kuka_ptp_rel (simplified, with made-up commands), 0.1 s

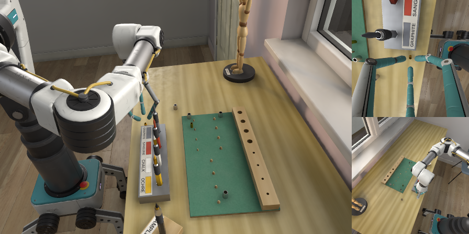R joints 85 43 -86 116 -100 91 102, 426 -95 797, 0 -1 -100, -88 48 0, 26, tips 0 -19 199, 17 10 199, -17 10 199. Torso joints 264. Base. Camera 499 -843 1411, 4 76 -65, 99 -12 -8

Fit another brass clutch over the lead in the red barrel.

PTP_REL {A1 -0.10, A2 0.01, A3 -0.01, A4 -0.13, A5 -0.10, A6 -0.07, A7 -0.13}
GRIP(25.7)
